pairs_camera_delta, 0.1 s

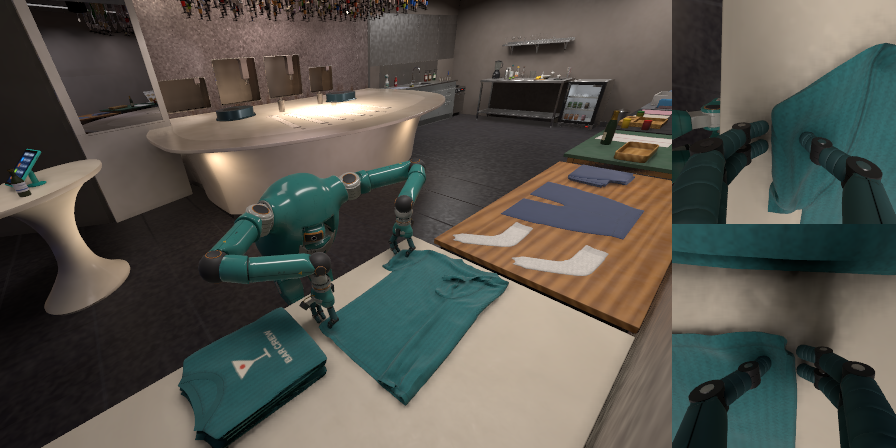R -36 324 1015, 6 87 48, -69 -31 65, 27, tips 0 -22 145, 12 21 146, -12 21 146. L 289 123 1333, 7 87 49, 72 30 -63, 33, tips 0 26 145, 12 -24 147, -12 -25 147. Base. Camera 788, -6 -87 -48

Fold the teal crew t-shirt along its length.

R: position x=+0 y=+0 z=+0 rotation rx=+0.0 ry=+0.0 rz=+0.0 grip=-7 thumb thumb_x=+0 thumb_y=+4 thumb_z=+0 index index_x=+0 index_y=-4 index_z=+0 middle middle_x=+0 middle_y=-4 middle_z=+0 | L: position x=+0 y=+0 z=+0 rotation rx=+0.0 ry=+0.1 rz=+0.0 grip=-9 thumb thumb_x=+0 thumb_y=-5 thumb_z=+0 index index_x=+0 index_y=+5 index_z=+0 middle middle_x=+0 middle_y=+5 middle_z=+0
